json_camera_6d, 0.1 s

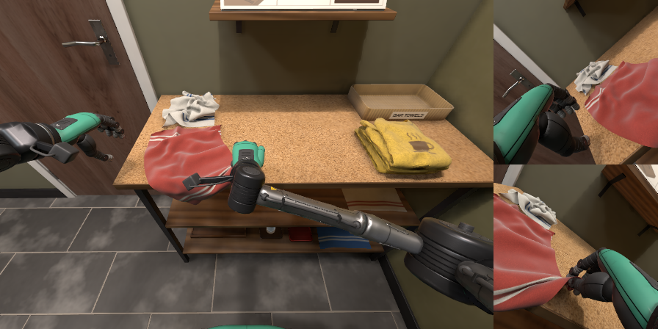R -12 4 562, 2 31 95, 1 -95 31, 0, tips 19 53 123, 27 61 127, 4 44 123, -13 46 122, -27 49 109. L -335 -48 510, 7 37 93, -19 92 -35, 47, tips 15 -16 125, 21 -78 125, 4 -78 125, -13 -78 122, -28 -80 109. Base. Head 0 38. Camera 1257, 0 -68 -74
{"right": {"position": [-0.012, 0.004, 0.562], "rotation": [-1.000, -0.005, 0.018, 0.011, -0.950, 0.312], "gripper": 0.000, "thumb": [0.019, 0.053, 0.123], "index": [0.027, 0.061, 0.127], "middle": [0.004, 0.044, 0.123], "ring": [-0.013, 0.046, 0.122], "little": [-0.027, 0.049, 0.109]}, "left": {"position": [-0.335, -0.048, 0.510], "rotation": [0.980, 0.146, -0.136, -0.185, 0.919, -0.347], "gripper": 0.047, "thumb": [0.015, -0.016, 0.125], "index": [0.021, -0.078, 0.125], "middle": [0.004, -0.078, 0.125], "ring": [-0.013, -0.078, 0.122], "little": [-0.028, -0.080, 0.109]}, "base": [0.000, 0.000, 0.000], "head": [0.000, 0.661]}

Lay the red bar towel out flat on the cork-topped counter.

{"right": {"position": [-0.012, 0.004, 0.562], "rotation": [-1.000, -0.006, 0.018, 0.011, -0.949, 0.315], "gripper": 0.000, "thumb": [0.020, 0.080, 0.106], "index": [0.019, 0.035, 0.116], "middle": [0.005, 0.040, 0.121], "ring": [-0.013, 0.046, 0.122], "little": [-0.027, 0.049, 0.109]}, "left": {"position": [-0.318, -0.037, 0.516], "rotation": [0.983, 0.137, -0.120, -0.175, 0.896, -0.407], "gripper": 0.023, "thumb": [0.015, -0.030, 0.125], "index": [0.021, -0.066, 0.125], "middle": [0.004, -0.066, 0.125], "ring": [-0.013, -0.065, 0.122], "little": [-0.028, -0.068, 0.109]}, "base": [0.000, 0.000, 0.000], "head": [-0.001, 0.661]}
